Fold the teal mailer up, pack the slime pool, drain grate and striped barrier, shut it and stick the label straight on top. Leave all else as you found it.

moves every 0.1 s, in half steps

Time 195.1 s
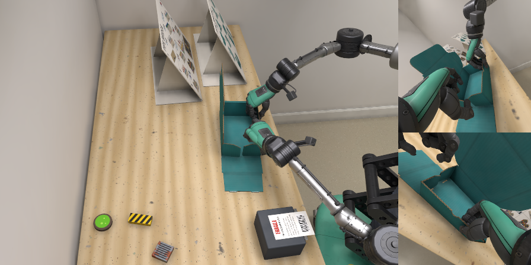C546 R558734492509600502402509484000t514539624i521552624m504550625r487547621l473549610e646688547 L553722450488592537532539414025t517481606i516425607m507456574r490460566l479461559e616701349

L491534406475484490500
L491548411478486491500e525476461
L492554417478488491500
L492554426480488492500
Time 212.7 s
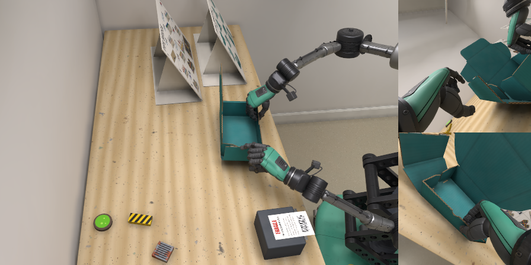C546 R558734492509600502402509483000t514540624i517552624m503550625r488547622l473549610e646688547 L543720432426554540539583460042t515492624i515414626m506457574r490460566l479461559e662747383

L499536534498506501500e491494455
L501532547496514500500e476490452
Rt498533482i503483492 L501516555495522498500
L503506559493526499500i500502500
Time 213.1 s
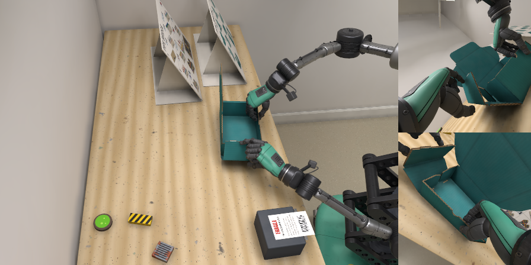C546 R558734492509600502402509483000t514540624i518553624m503550625r488547622l473549610e646688547 L544726443431556547534582453043t515492624i515412626m506457574r490460566l479461559e657745375

L502504557493526499500
Ri502484493 L502504553494524501500
L501504551496522500500t501498500i501501500
L503502550495522498500t501492500i501507500m500500499r500500499
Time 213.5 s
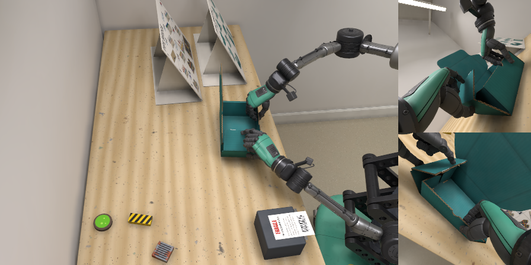C546 R558734492509600502402509483000t513540624i517552624m503550625r488547622l473549610e646688547 L545726454440558555526580445043t514493624i515413625m506457574r490460566l479461559e648741372

Ri503483492 L501500547495520498500t501487500i501511500m500500497r500500497l500500497
L500500531497512499500t501488500l501500497
Lm500500497r500500497
Rt497533483i501485493r500496498 Lt502492499i500504499m500500497r500500497l501499498
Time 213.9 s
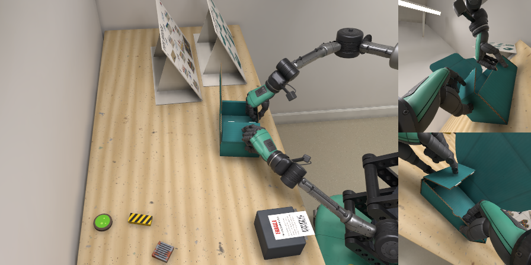C546 R558734492509600502402509484000t514540624i519553625m503550625r488547621l473549610e646688547 L545726459444559558522578441032t513486624i516423626m506457571r490460563l479460556e643740372

Lt503494500i500501500m500500497l500500498
Ri500486494 L500500504499500498500t503493500i500502500m500500497r500499498l500499498
Ri498488495r501495498 L499502507487500491500i500502500m500500499l500500499
L496506509474498484500t503493499m500500501r500499501l500500501
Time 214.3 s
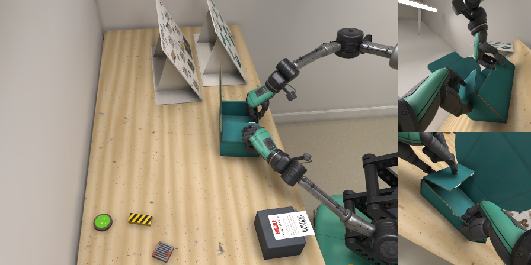C546 R558734492509600502402509484000t514540624i522554625m503550625r487547622l473549610e646688547 L545727459447565554524573437029t512484624i515424625m506457568r490459560l479460554e642739372

L492508511468498480500
Ri499486494 L493510508467496478500m500500502r500500502l500501502
L493510508467496478500
L494510505467496478500t503492500i500506500
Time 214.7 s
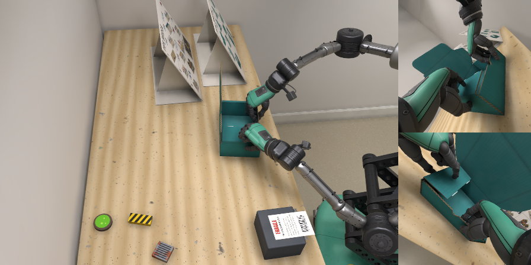C546 R558734492509600502402509484000t514540624i523554625m503550625r487547622l473549610e646688547 L544729460456582536535553422025t513481623i515425625m506457570r490459562l478461556e634736376

Ri497487494 L494512505465496479500i500506499
L496512504465494479500i500506499
L496512504465494479500t502494500i500506499
Ri499485493r502494497 L495512503466496481500i501506499
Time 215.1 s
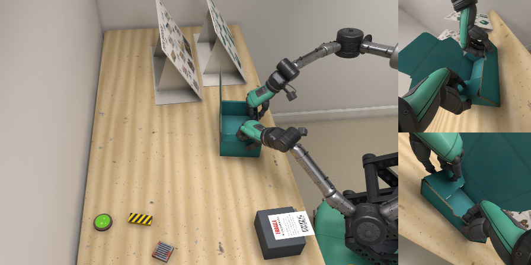C546 R558734492509600502402509484000t513540624i520554625m503551626r487547622l473549610e646688547 L544731460468594513543527414018t513476624i515428625m506457570r490459562l478461556e625730380

L497508499476500487500t502495499i501506499
L501506497488504495500t501495499i501506499
L502504495496504497500
L502502495499504498500i501506500
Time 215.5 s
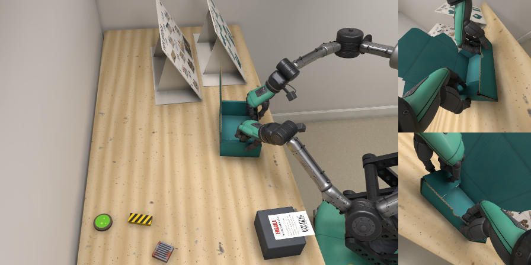C546 R558734492509600502402509484000t513540624i521554625m503551626r488547622l473549610e646688547 L545732459473596506542518411014t513473623i516431624m506457570r490459562l478461556e621727382

L504502494500504500500
L504504494498506501500t502497500
L502504495497506499500i500507499
L501504493497504499500t501498500
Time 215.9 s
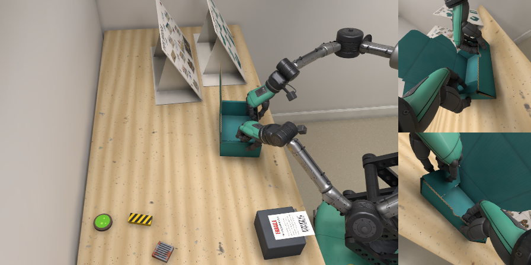C546 R558734492509600502402509484000t513540624i521554625m503551626r488547622l473549610e646688547 L545732458473596506539517409012t514470623i515430625m506457570r490459562l478461556e621726381

L501504493t500499500i501508498
L501504493500502500500t502498500i501507499
hold
Rt498532483i499486494r501495497
